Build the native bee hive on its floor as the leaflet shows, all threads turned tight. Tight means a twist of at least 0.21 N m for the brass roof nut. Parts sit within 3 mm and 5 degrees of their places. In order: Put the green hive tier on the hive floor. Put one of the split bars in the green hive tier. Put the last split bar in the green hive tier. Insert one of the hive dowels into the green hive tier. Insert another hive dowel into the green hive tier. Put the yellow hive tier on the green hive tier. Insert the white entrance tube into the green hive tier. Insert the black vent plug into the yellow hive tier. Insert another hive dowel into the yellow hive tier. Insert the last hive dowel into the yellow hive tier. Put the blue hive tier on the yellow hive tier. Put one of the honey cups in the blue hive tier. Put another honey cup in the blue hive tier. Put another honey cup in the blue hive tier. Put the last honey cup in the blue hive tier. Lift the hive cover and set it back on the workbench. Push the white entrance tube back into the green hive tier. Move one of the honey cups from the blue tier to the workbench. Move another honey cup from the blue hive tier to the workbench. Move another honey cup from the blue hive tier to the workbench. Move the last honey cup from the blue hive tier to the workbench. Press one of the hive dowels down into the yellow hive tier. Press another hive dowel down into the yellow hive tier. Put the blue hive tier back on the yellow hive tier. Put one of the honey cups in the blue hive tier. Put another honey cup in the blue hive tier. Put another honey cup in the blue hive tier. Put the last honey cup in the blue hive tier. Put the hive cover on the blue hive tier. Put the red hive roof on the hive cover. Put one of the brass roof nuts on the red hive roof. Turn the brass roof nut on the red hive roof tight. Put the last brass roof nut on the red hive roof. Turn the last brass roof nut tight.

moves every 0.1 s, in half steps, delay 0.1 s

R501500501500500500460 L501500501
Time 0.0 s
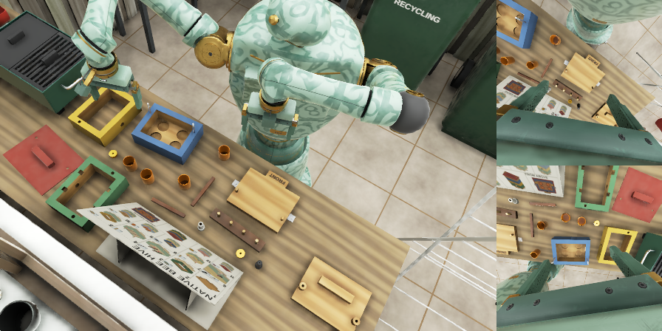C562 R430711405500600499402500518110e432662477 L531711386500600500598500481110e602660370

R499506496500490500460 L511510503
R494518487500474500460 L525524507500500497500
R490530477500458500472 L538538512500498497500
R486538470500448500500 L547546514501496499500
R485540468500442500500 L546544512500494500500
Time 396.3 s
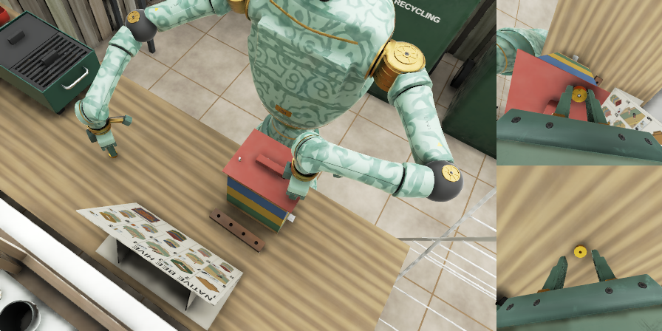C562 R406781407500600499547499412046e438702468 L552732352499600500460499408025e624679339

L501498501500620500500
L501498501500620500500
L501498501499620501500
L501498501499620501500
L501498501499620501500
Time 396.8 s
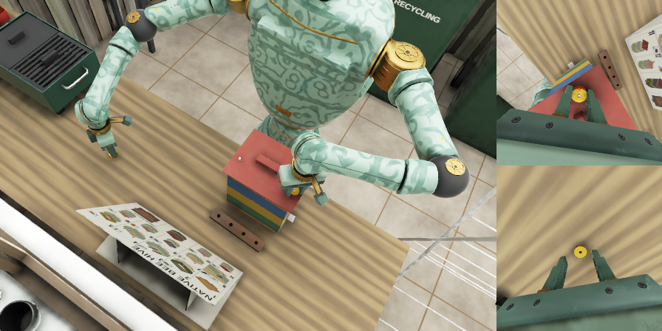C562 R406782407500600499547499412046e438702468 L552732352499600500400499492025e624673338

L501498501499622501500
L501498501499622501500
L501498501499620501500
L501498501499620501500
L501498501499620501500e497474503
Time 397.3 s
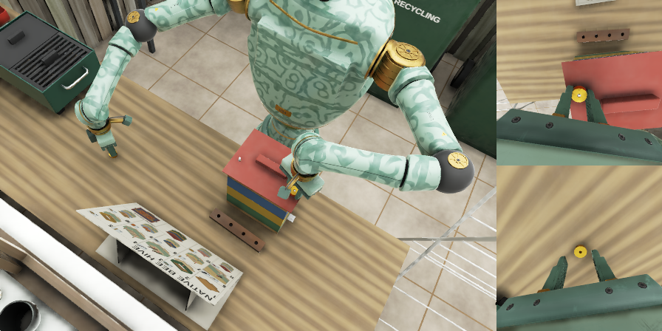C562 R406782407500600499547499412046e438702468 L552732352499600500446499584025e623668339

L503498500499622501500
L503498500499622501500
L503498500499620501500
L501498499499620501500
L500498500497620500500
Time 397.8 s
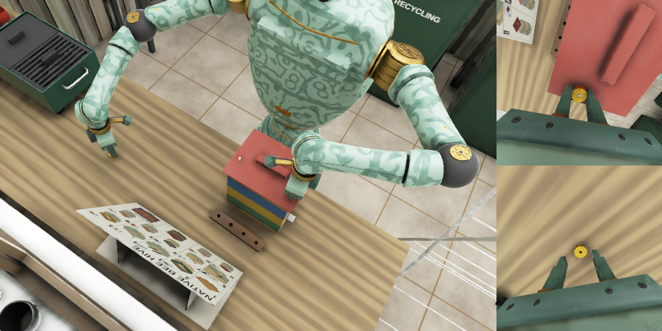C562 R406782408500600499547499412046e438702468 L552732352499600501550500587025e623662339

L500498500497622500500
L500498500499624501500
L501498501500624500500
L503498503500598500490
L501500501500552500500
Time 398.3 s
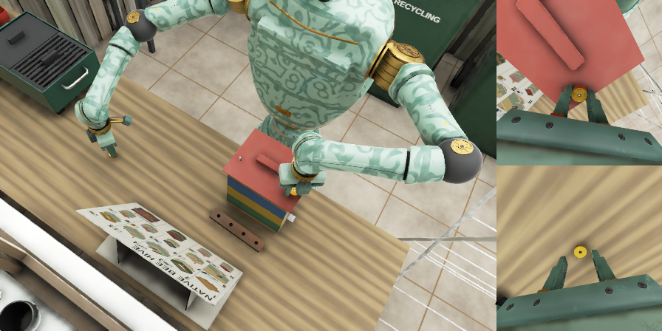C562 R406782407500600499547499412046e438702468 L552732352499600500600501498027e621658340

hold
hold
hold
hold
hold
L501500501500532500500
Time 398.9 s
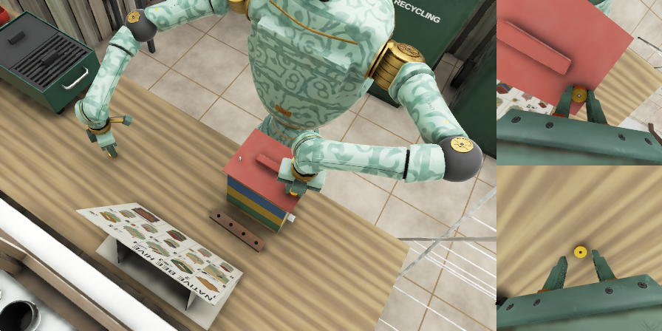C562 R406782408500600499547499412046e438702468 L552732352499600500597501475025e621657340

L501500501500560500500
L501500501500552500500
hold
hold
hold
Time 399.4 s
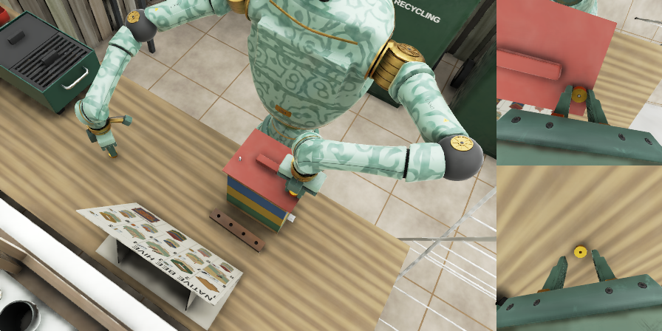C562 R406782408500600499547499412046e438702468 L552732352499600500586501449026e621657340

R499520496
R497540494503500500500
R499548496
R499538499
R500522500
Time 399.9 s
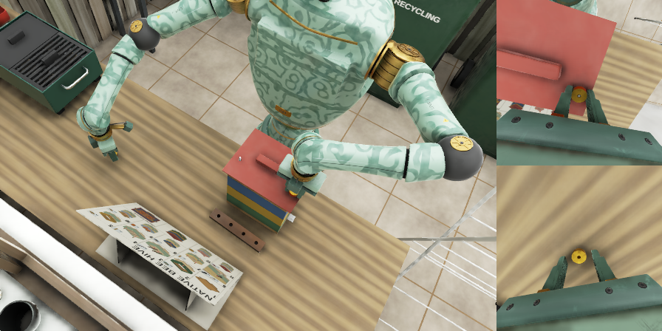C562 R405789407500600500547500412046e440706464 L552732352500600500586501448026e621657340

R500508500
hold
hold
L501500501500500500500
R500498500500500500473 L501500501500498500511
hold
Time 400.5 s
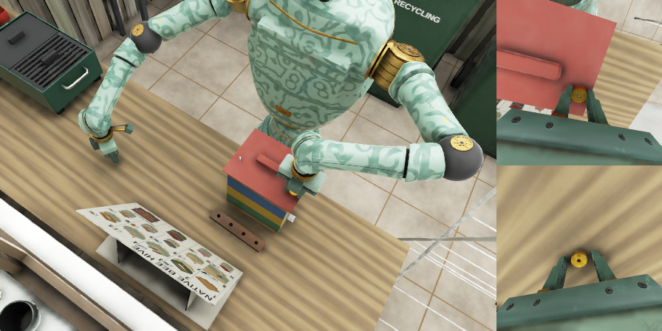C562 R405791407499600500547500412046e441707462 L552732352500600500586501448026e621657340

hold
hold
L500496500
L501478499
R503492500500500500490 L506458495500496500500
R507468499499498501500 L524444476500488500500
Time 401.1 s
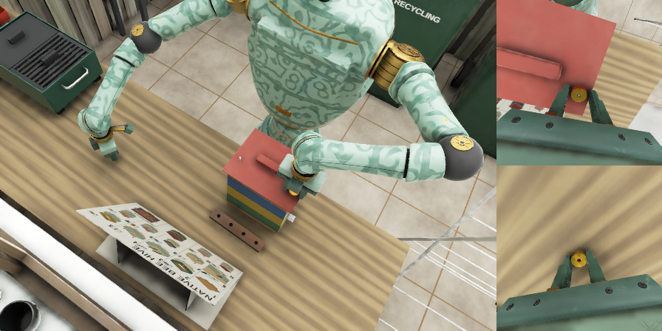C562 R405791406500600500547500412027e441707462 L552730352500600500586501449037e621656341

R516444497499492501500 L542444454500480500500
R543436488500476500500 L557472438500474500500
R572440478501460499500 L560506432500474500500e557506513
R589442474501452499500 L548530443499478499500
R592442474500450497500 L533536462499484499500
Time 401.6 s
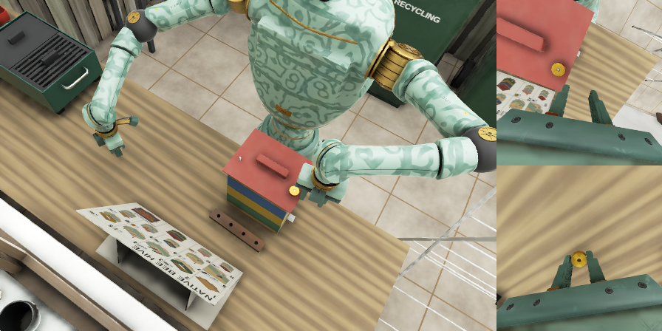C562 R413779404498600499560500420027e437702469 L563722340499600501594501465037e634653344

R591442475500450497500e492476500 L518526484
R591444475500450497500e493476490
R592442474501448499500
R595442474501448499500
R594442472501448499500
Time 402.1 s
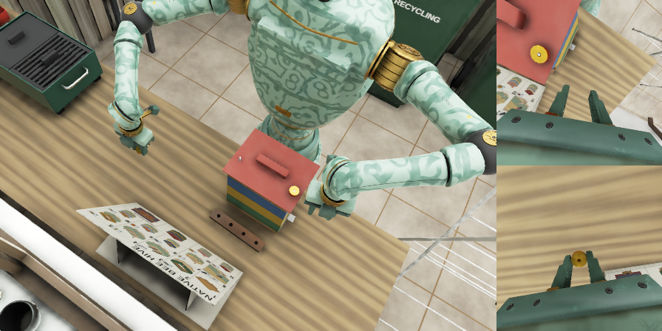C562 R437764397499600499589500454027e436696469 L567727335499600500596501471037e637656344

R594444472501450499500
R594442472501450499500
R592442474500450500500
R592442474499450499500
R592444474500450497500
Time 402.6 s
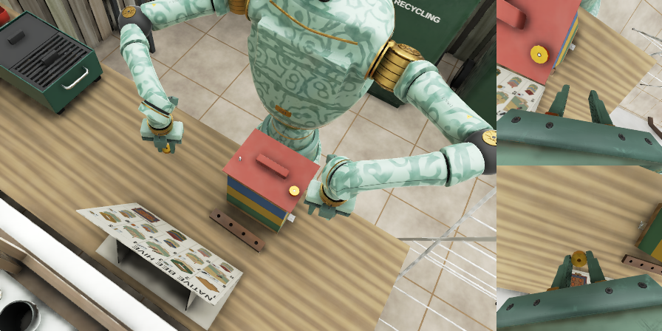C562 R461750391499600499600501499027e437691459 L567727335500600500596500471037e637656344

R592442474501450499500
R592442474500450500500
R592442474500450500500
R592442474500450500500
R591442475500450500500
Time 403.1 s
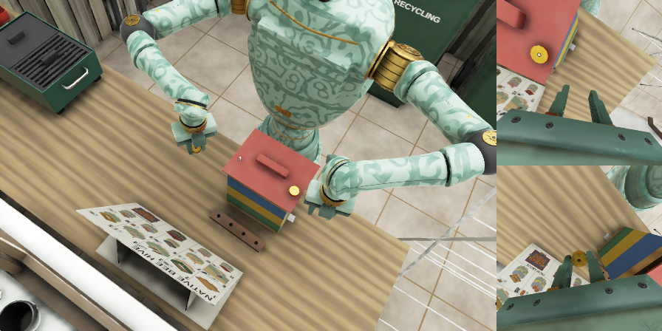C562 R485735384499600499590501543027e443685442 L567727335500600500596500471037e637656344

R591442475499452499500
R589444474500452497500
R583450476501454499500
R565470482500464500500
R542490489499478499500
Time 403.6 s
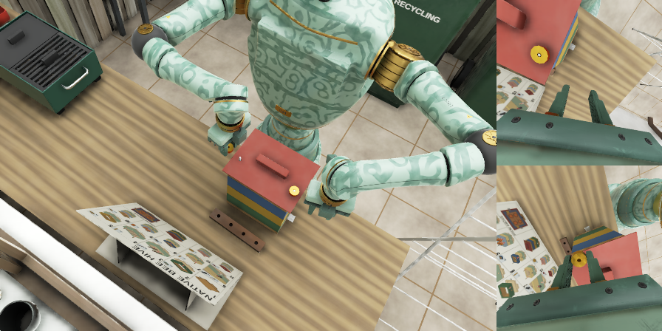C562 R508721377500600500563500578027e455676425 L567727335500600500596500471037e637656344

R520502495499490499500
R509502498500496500500
R503500500500498500500
hold
hold
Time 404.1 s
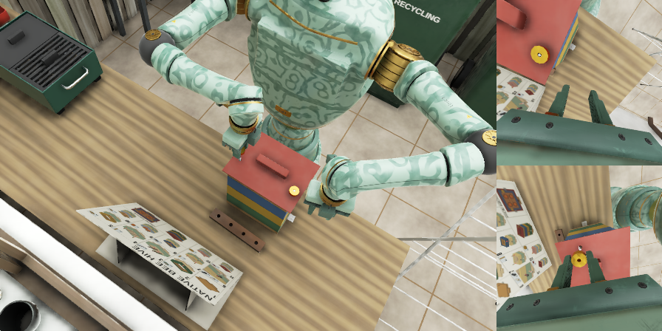C562 R514720375500600499554501584027e459676421 L567727335499600500596501471037e637656344

hold
R501502501
R504508502499500501500
R504522502
R501532501
R500532503
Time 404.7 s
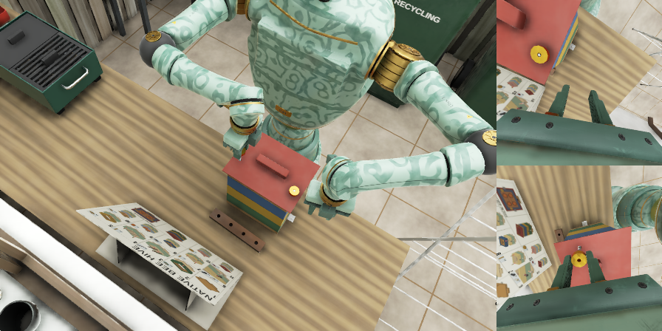C562 R515722375499600499554501584027e460678421 L567727335499600500596501471037e637656344

R499524501
R501520501
R501518501
R501516501
R500514500
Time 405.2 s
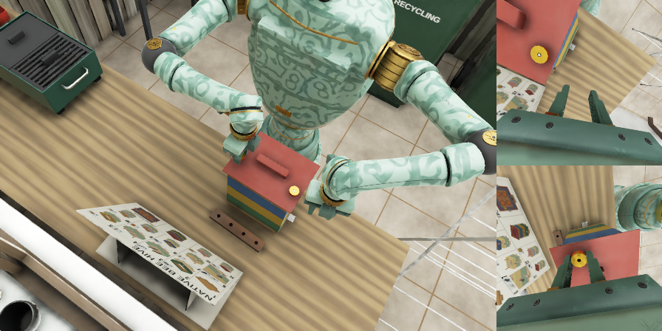C562 R515729376499600499554501584027e460683422 L567727335499600500596501471037e637656344

hold
hold
R500500500499550499500
R500500500500600497500
R500500500501622499500
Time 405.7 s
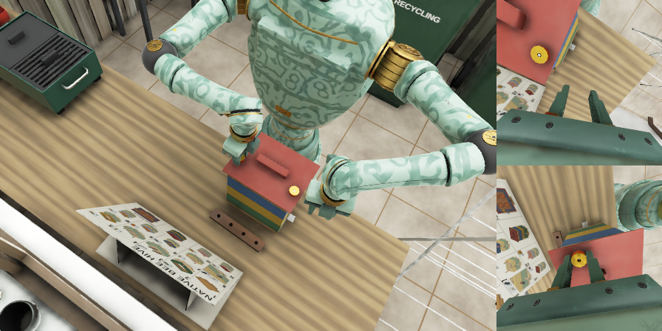C562 R514731375499600498564502577027e459684422 L567727335499600500596501471037e637656344

R500500500500622500500
R500500500500622500500
R501500501500622500500
R501500501500624500500
R501500501501624499500
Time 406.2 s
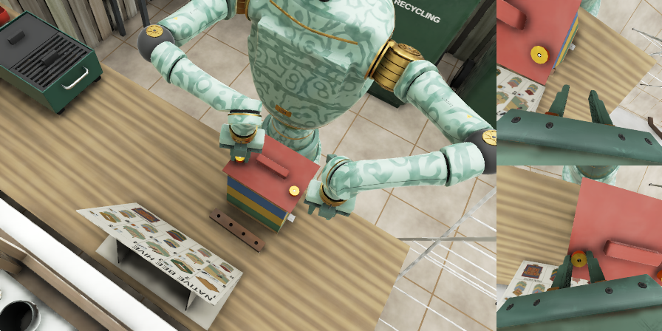C562 R514731375499600499598500478027e459672421 L567727335499600500596500471037e637656344

R501500501500624497500
R500500500499622499500
R500500500500622500500
R500500500500624500500
R501500499500624500500
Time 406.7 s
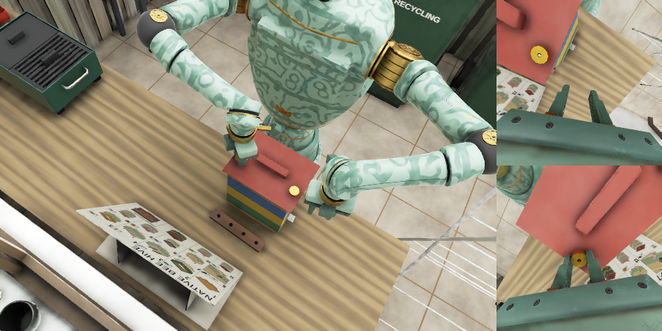C562 R514731376500600500524500403027e461661422 L567727335499600500596500471037e637656344

R501500499500624500500
R501500499499624499500
R501500499499622499500
R500500497499622499500
R500500497500624500500
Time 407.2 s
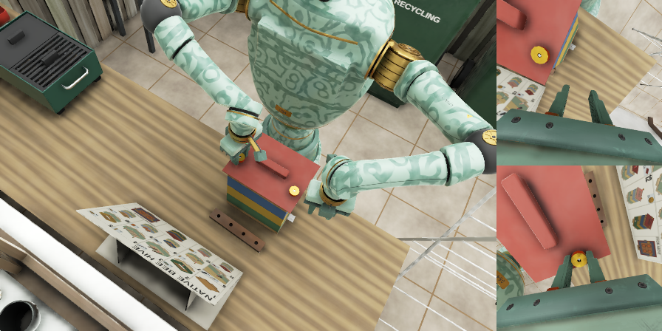C562 R514731376501600499423500436027e466649422 L567727335499600500596500471037e637656344

R499500499500624500500e537448502
R499500499500624500500
R499500499500622500500e520476501
R499500499499622499500e506494500
R499500499499624499500e503498500
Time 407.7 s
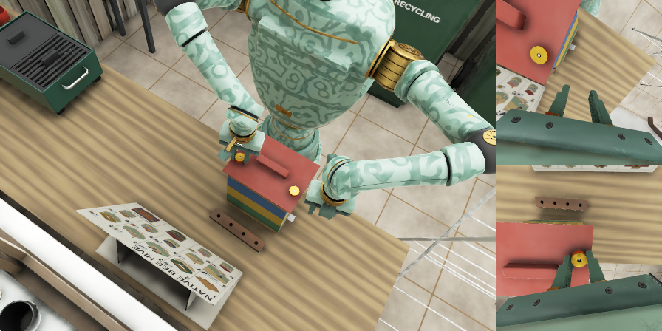C562 R515731376500600499409501541027e474638422 L567727335499600500596501471037e637656344

R499500499500624500500e507494499
R499500499500624500500
R499500499500622500500
R499500499499622501500
R497500500499616501500
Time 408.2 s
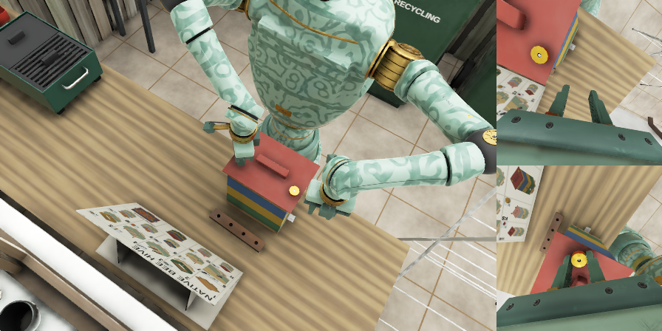C562 R515731375500600499496501600027e478634422 L567727335499600500596501471037e637656344

R497500500500574500500
R497500500499528501500
hold
hold
R497500500500500500510
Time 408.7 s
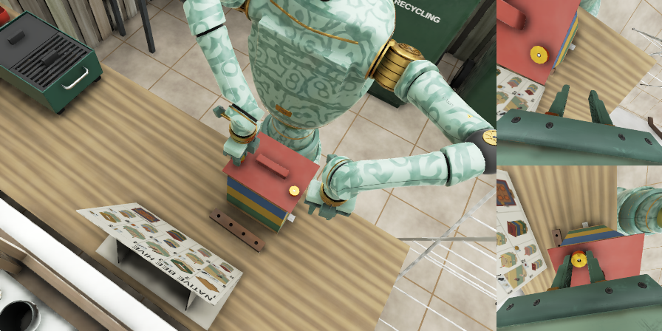C562 R515731375500600499550501587027e485629422 L567727335499600500596501471037e637656344

hold
hold
hold
R503498503499490501500
R501498501499448501500
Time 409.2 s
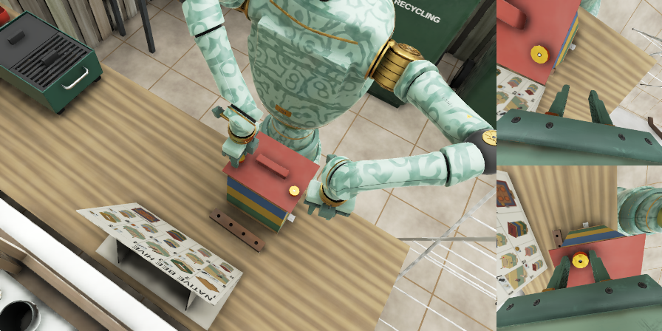C562 R514731375500600499550501587037e485630422 L567727335499600500596501471037e637656344

R501500501500404500500
R500500500501382501500
R500500500501376501500
R500500500500376500500
R501500501500376500500
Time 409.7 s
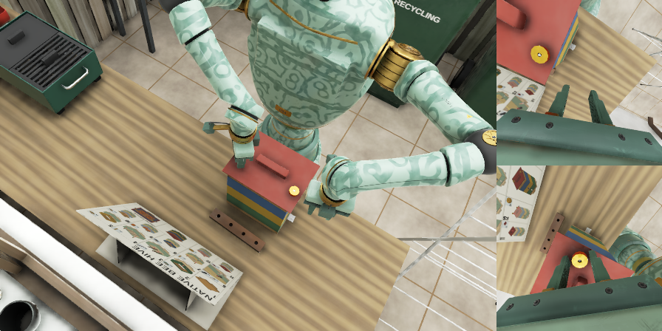C562 R514731375500600499473501596037e475637422 L567727335499600500596501471037e637656344

R500500503500376500500
R501500501500376500500
R500500500500376500500
R500498500499376501500
R500498500499376501500
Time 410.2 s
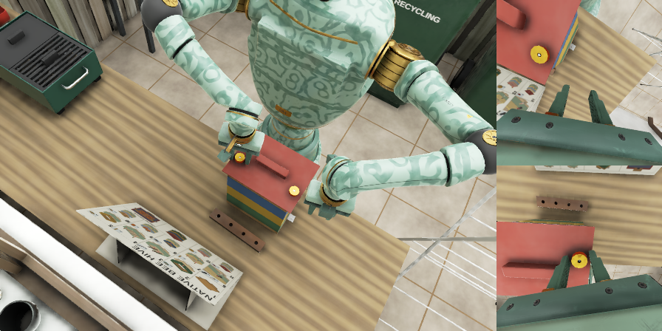C562 R514731375501600499402501517037e465651422 L567727335499600500596501471037e637656344

R501500501501376501500
R501500501501376501500
R501500501500376500500
R500500500499376501500
R500500500499376501500
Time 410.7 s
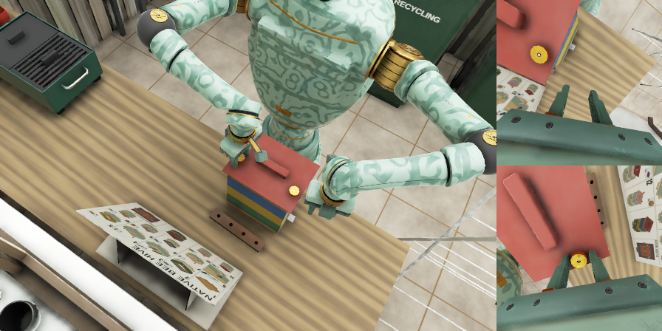C562 R514731375501600500442500419037e460663422 L567727335499600500596501471037e637656344

R501500501499376501500
R501500501500376500500
R501498501501376501500
R500498500500376503500
R500500500499376501500
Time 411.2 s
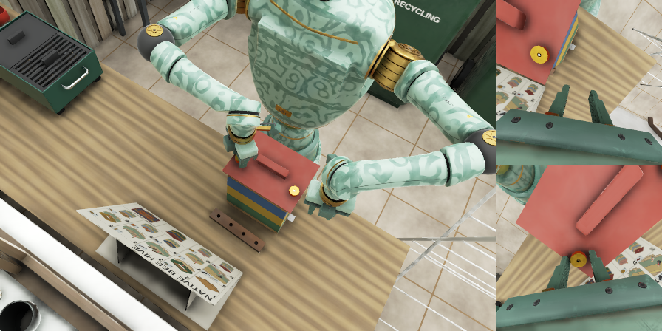C562 R514731375500600500548500412037e459674422 L567727335499600500596501471037e637656344

R501500501500376500500
R501498501500376500500
R501498501500376500500
R501500501499376501500
R501500501499376501500e510550502
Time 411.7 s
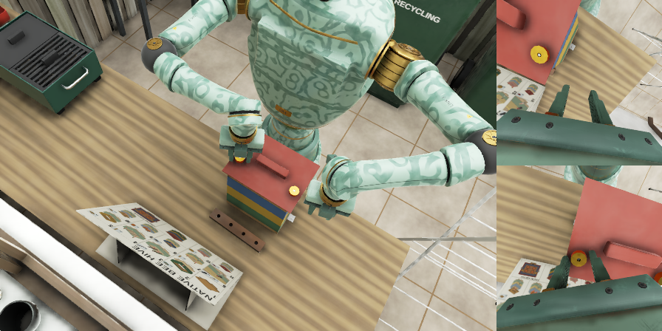C562 R514730375500600499600500505037e460684422 L567727335499600500596501471037e637656344

R501500501499376501500
R501500501500384500500
R500500500500426500500
R500500500500470500500
hold
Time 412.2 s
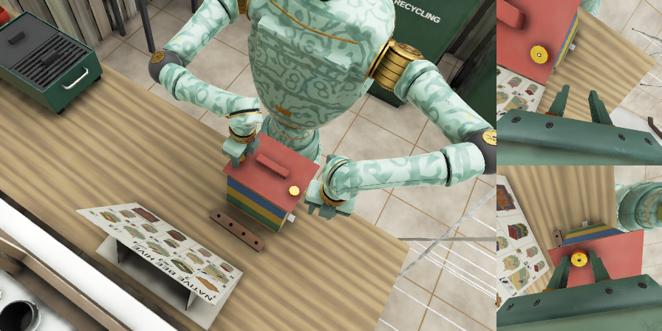C562 R514731375500600498551501586037e462694422 L567727335499600500596501471037e637656344

R501498501
R501498501500502500482
hold
hold
hold
